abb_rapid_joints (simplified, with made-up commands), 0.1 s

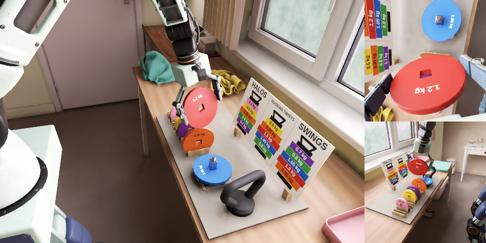R joints -18 38 22 104 -44 36 -42, 512 269 958, 28 -5 -96, -90 -37 -24, 134. Torso joints 427. Base. Camera 251 -375 1421, 23 77 -59, 96 -28 2
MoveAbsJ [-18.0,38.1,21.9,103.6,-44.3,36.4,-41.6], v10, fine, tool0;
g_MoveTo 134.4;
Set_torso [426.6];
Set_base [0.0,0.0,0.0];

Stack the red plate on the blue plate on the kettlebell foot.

MoveAbsJ [-25.0,36.3,15.2,108.3,-54.9,33.6,-35.0], v300, fine, tool0;
g_MoveTo 121.6;
